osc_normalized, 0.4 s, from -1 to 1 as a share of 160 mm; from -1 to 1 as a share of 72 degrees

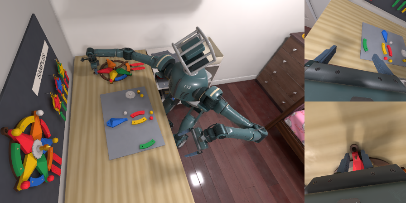R 388 -713 21, -1 -1 -100, -47 -88 1, 34. L 413 294 213, 63 -45 -64, -49 -86 12, 110. Base. Camera 807 395 1077, -43 -40 -81, -73 68 5

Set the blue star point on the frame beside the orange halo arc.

[0.009, 0.032, 0.226, 0.000, 0.000, 0.000, 0.38, 0.000, 0.000, 0.000, 0.000, 0.000, 0.000, -1.00, 0.000, 0.000, 0.000]
